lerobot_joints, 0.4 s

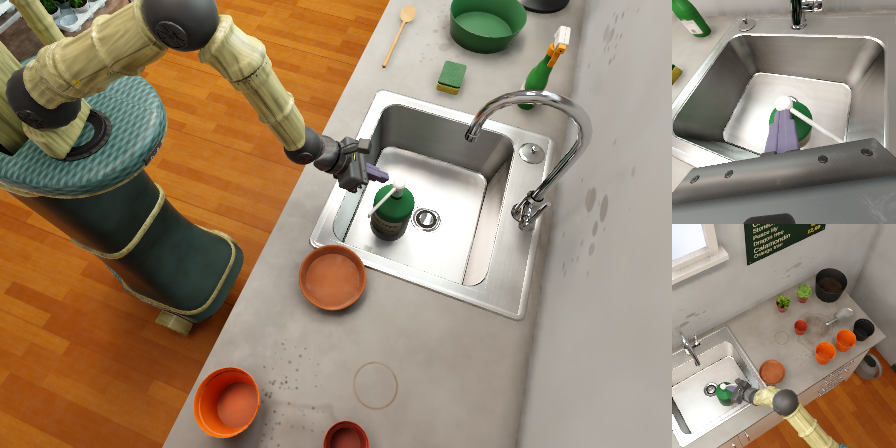R joints -14 53 1 105 163 31 7, 685 202 85, 71 35 -62, 44 -90 0, 0. Torso joints 796. Camera 767 -319 862, -16 42 -89, 93 36 0
{"j1.pos": -14.1, "j2.pos": 53.3, "j3.pos": 1.0, "j4.pos": 105.1, "j5.pos": 163.1, "j6.pos": 30.9, "j7.pos": 6.7, "grip.pos": 0, "t1.pos": 796.0}

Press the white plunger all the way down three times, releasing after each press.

{"j1.pos": -22.0, "j2.pos": 52.8, "j3.pos": -8.1, "j4.pos": 106.5, "j5.pos": 162.9, "j6.pos": 32.2, "j7.pos": 15.7, "grip.pos": 0, "t1.pos": 796.1}
